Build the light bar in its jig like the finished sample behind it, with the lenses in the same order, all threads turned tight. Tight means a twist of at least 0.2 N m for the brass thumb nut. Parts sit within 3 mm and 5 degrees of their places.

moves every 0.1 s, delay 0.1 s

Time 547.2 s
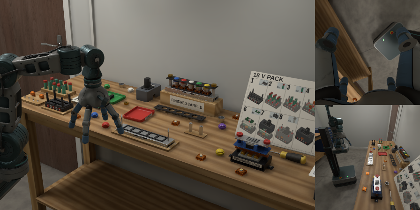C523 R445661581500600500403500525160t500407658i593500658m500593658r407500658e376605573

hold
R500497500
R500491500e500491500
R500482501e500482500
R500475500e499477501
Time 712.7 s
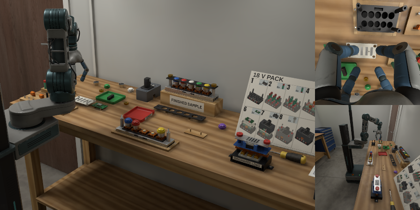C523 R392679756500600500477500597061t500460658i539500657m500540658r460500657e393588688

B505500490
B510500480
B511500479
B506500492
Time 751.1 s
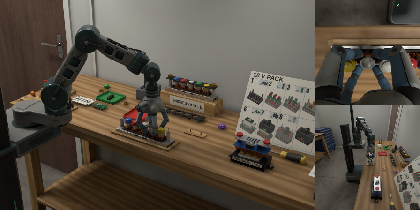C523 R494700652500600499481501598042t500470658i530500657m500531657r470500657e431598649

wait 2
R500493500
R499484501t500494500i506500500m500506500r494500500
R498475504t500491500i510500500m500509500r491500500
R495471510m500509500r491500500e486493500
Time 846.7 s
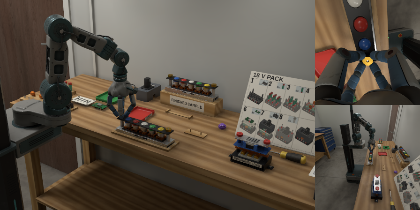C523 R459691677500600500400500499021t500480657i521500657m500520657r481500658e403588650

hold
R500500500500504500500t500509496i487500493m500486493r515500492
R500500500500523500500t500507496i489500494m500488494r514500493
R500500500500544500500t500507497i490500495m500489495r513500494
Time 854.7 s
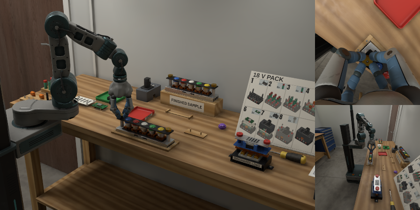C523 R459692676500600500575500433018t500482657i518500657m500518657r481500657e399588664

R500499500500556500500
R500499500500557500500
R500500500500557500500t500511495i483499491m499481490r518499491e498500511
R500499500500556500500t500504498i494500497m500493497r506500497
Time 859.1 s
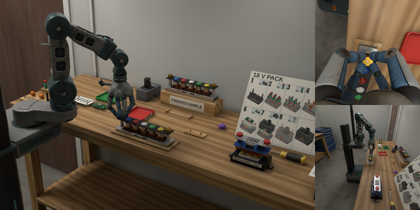C523 R459692676500600500593500536018t500482656i519500657m500519657r482500657e401588658

R500499500500517500500
R500499500500516500500
R500499500500512500500
R500499500500508500500
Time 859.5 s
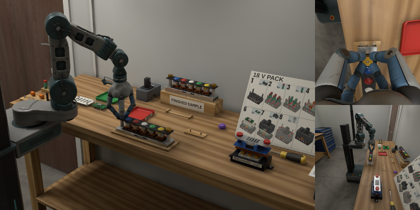C523 R459692676500600500599500510018t500482656i519500657m500519657r482500657e400588660

R500499500500506500500
R500499500500506500500
R500499500500506500500
R500499500500506500500
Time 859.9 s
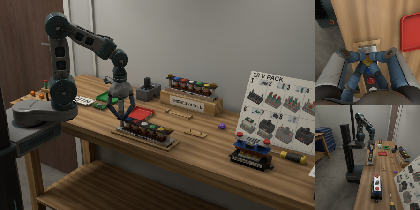C523 R459692676500600500600500502018t500482656i519500657m500519657r482500657e400588660

R500499500500506500500
R500499500500507500500
R500499500500507500500
R500499500500506500500
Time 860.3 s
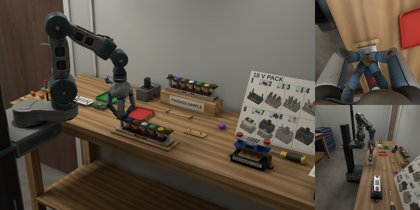C523 R459692676500600500600500493018t500482656i519500657m500519657r482500657e400588661

R500499500500506500500
R500499500500506500500
R500499500500507500500
R500499500500507500500
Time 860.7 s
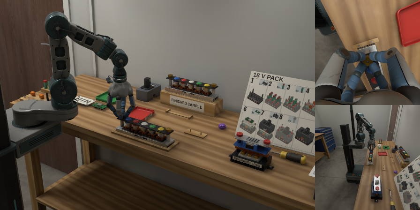C523 R459692676500600500599500487018t500482656i519500657m500519657r482500657e400588661

R500500500500499500500
R500500500500496500500
hold
hold
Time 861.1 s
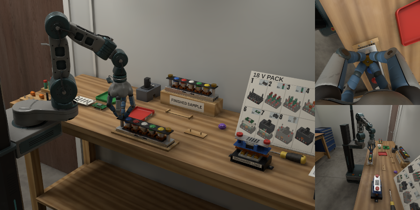C523 R459692676500600499599499486018t500482656i519500657m500519657r482500657e400588661

hold
Rt500509496i484501492m500483492r517501491
Rt500503499i495500498m500495498r505500498
Rt500499500i501500500m500501500r499500500
Rt500497500i503500500m500503500r497500500
R500500500501500501500
hold
Rt500500499
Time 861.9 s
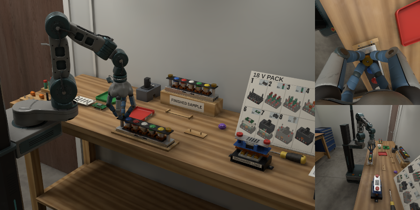C523 R459692676500600500599500486024t500479656i522500657m500522657r479500657e400588661

R500499500t500501500r499500500
R500494500t500500501
R500487500t500493501i507500500m500507500r492500500
R499480500500496500500t500480501i519500500m500519500r480500500
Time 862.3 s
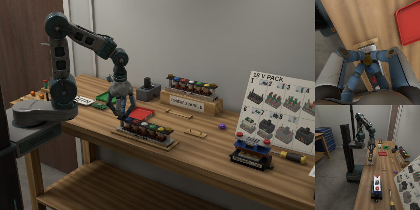C523 R459690676500600500599500486025t500479657i522500657m500522657r478500657e399588661

R497475500500491500500t500471500i528500500m500528500r472500500
R492470499500487500500t500477500
R488467499500485500500t500487500i515500500
R481468498500484500500m500506500r494500500
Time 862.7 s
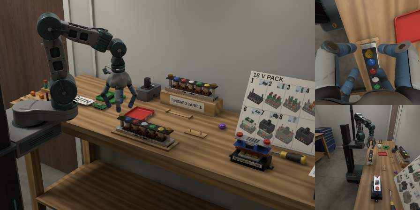C523 R456679676500600500600500500078t500451657i548500657m500548657r452500657e392588659

R477472498500484500500
R477477498499486501500
R480482498499488501500
R486487498500492501500
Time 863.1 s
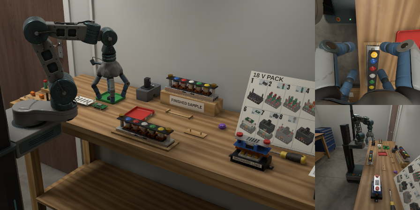C523 R447667675500600500598500522083t500449657i551500657m500551657r449500657e380591653

R490492498500495501500
R495496500500497501500
hold
R500500500500500500500
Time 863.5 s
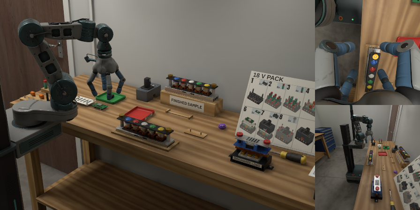C523 R444664675500600500596500529083t500449657i551500657m500551657r449500657e376592651

hold
hold
hold
hold
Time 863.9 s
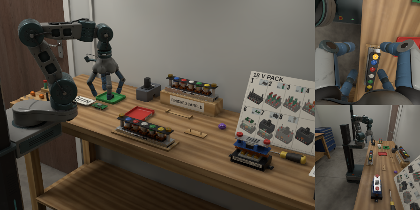C523 R444664675500600500596500529083t500449657i551500657m500551657r449500657e376593651

hold
hold
hold
hold
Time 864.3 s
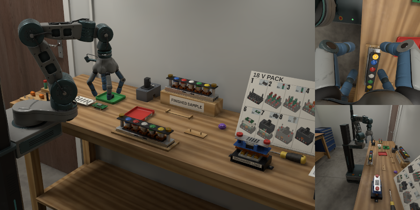C523 R444664675500600500596500529083t500449657i551500657m500551657r449500657e376592651

hold
hold
hold
hold
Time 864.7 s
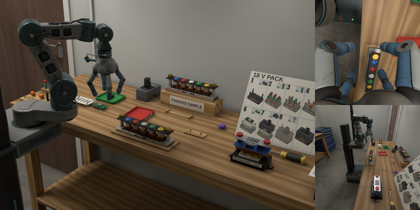C523 R444664675500600500596500529083t500449657i551500657m500551657r449500657e376592651

done
